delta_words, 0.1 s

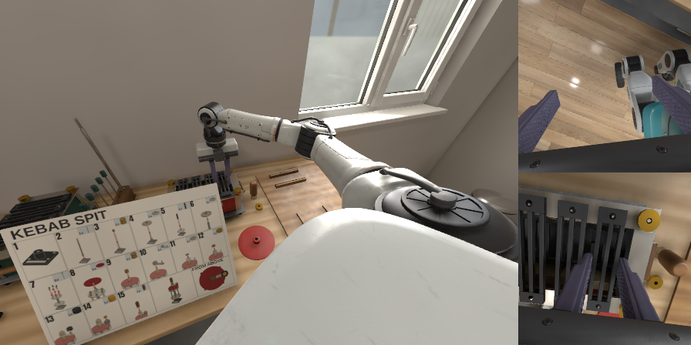R -139 434 503, 0 100 0, 94 0 33, 35. L -312 195 -197, 0 100 0, 61 0 79, 128. Base. Head -52 38. Camera 560, 0 61 79, 100 0 0

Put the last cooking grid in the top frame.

R open 14 B500500500
